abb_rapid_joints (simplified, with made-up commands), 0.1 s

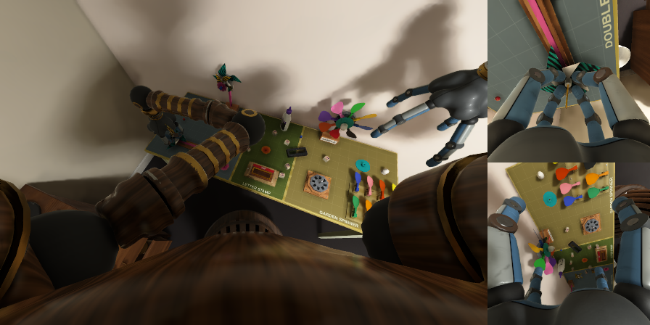R joints 106 95 -73 132 105 -99 -67, 376 -530 359, 0 1 -100, -8 100 1, 195, tips 0 -110 179, 110 0 179, 0 110 179, -110 0 179. L joints -45 71 101 113 -63 -85 -71, 612 349 48, 10 3 -100, -100 1 -9, 25, tips 0 22 179, 23 0 179, 0 -22 179, -23 0 179. Torso joints 272. Camera 96 -7 763, 43 -2 -90, -5 -100 0
T_ROB_R: MoveAbsJ [106.1,94.6,-73.1,131.6,105.1,-99.2,-67.0], v10, fine, tool0;
T_ROB_R: g_MoveTo 195.4;
T_ROB_R: Set_thumb [0.0,-109.6,179.1];
T_ROB_R: Set_index [109.8,0.0,179.0];
T_ROB_R: Set_middle [0.0,109.8,179.0];
T_ROB_R: Set_ring [-110.1,0.0,179.0];
T_ROB_L: MoveAbsJ [-45.5,70.5,101.0,112.8,-63.0,-84.6,-70.7], v10, fine, tool0;
T_ROB_L: g_MoveTo 25.0;
T_ROB_L: Set_thumb [0.0,22.3,178.6];
T_ROB_L: Set_index [22.7,-0.1,178.8];
T_ROB_L: Set_middle [0.2,-22.3,179.1];
T_ROB_L: Set_ring [-22.5,0.1,178.7];
Set_torso [272.3];

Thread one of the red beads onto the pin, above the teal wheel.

T_ROB_R: Set_index [110.1,0.0,179.1];
T_ROB_R: Set_middle [0.0,110.1,179.1];
T_ROB_R: Set_ring [-110.0,0.0,179.1];
T_ROB_L: g_MoveTo 24.8;
T_ROB_L: Set_thumb [0.0,22.1,178.6];
T_ROB_L: Set_index [22.5,0.0,178.8];
T_ROB_L: Set_ring [-22.2,-0.1,178.7];
